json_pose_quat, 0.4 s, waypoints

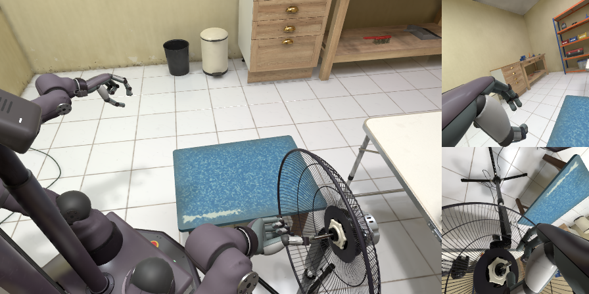R 297 -498 799, 70 -71 -3, 38 42 -82, 27, tips 15 12 122, 15 72 122, 6 35 80, -9 32 70, -22 32 63. L 427 300 794, 50 -30 -81, -87 -17 -47, 34, tips 15 -17 139, 24 -66 140, 6 -66 141, -9 -32 70, -22 -32 62. Camera -80 -558 1406, 57 45 -69, 61 -79 -2
{"right": {"position": [0.297, -0.498, 0.799], "rotation": [0.444, -0.064, 0.716, -0.534], "gripper": 0.027, "thumb": [0.015, 0.012, 0.122], "index": [0.015, 0.072, 0.122], "middle": [0.006, 0.035, 0.080], "ring": [-0.009, 0.032, 0.070], "little": [-0.022, 0.032, 0.063]}, "left": {"position": [0.427, 0.300, 0.794], "rotation": [0.059, -0.705, 0.640, -0.301], "gripper": 0.034, "thumb": [0.015, -0.017, 0.139], "index": [0.024, -0.066, 0.140], "middle": [0.006, -0.066, 0.141], "ring": [-0.009, -0.032, 0.070], "little": [-0.022, -0.032, 0.062]}}

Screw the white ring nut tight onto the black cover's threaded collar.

{"right": {"position": [0.257, -0.463, 0.799], "rotation": [0.355, -0.167, 0.695, -0.602], "thumb": [0.015, 0.012, 0.121], "middle": [0.006, 0.036, 0.079]}, "left": {"middle": [0.006, -0.067, 0.141], "little": [-0.022, -0.032, 0.063]}}
